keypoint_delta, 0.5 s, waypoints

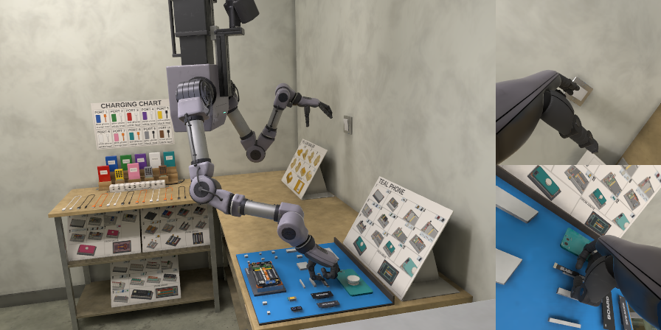R 214 651 1141, 0 100 0, 100 0 1, 4, tips 15 33 108, 22 61 109, 5 43 74, -11 40 66, -27 38 59. L 333 221 1894, 38 91 18, -92 35 17, 96, tips 15 12 123, 26 -105 124, 5 -106 125, -16 -106 122, -40 -102 103. Base. Camera 665, -1 22 98, 100 5 0

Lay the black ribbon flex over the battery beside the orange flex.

R500500500504500501495500500t501506500i500493500m500500500r500500500l500500500 L500500500t500500500i500500500m500500500 B500500500
